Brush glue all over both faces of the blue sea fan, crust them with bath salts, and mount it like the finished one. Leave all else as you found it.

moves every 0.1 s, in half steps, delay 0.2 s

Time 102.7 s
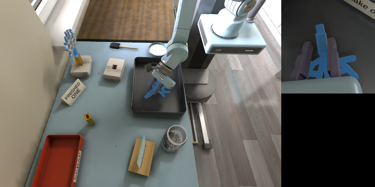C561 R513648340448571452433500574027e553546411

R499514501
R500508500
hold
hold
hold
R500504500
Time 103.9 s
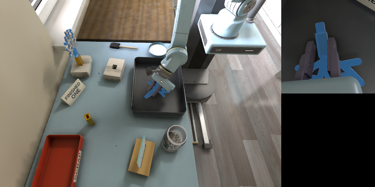C561 R513651339448571452433500574023e551549410

hold
hold
hold
hold
hold
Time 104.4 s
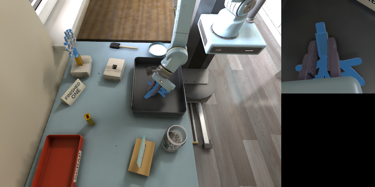C561 R513651339448571452432500574017e551549410

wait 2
R499496501500504500500
R497490503500508500500
R496482510501518501500
R494478519501530501500
R493478529500544500500
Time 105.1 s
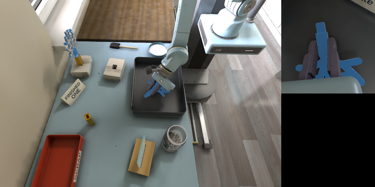C561 R512649340444571456438500579017e554547409

R491480537500554500500
R490486542500558500500
R490494545501560501500
R491498546501560501500
R496500547501560499500e517506472
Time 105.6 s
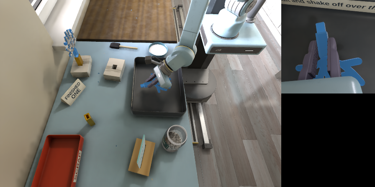C561 R510645349431571483476501597017e563542401

R496500550501560499500e509510478
R496500550501560501500e504512480
R499500550501560501500e502516480
R499504550500558500500e498518485
R497510551500556500500e491522486
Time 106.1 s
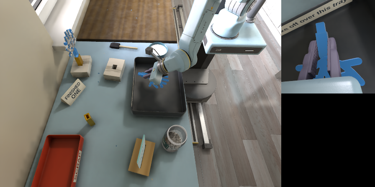C561 R508644363434571526537500593017e568545393

R497514551500552500500e485524490
R494520546501540499500
R491522537501528499500
R489518528500514500500
R490512518500504500500
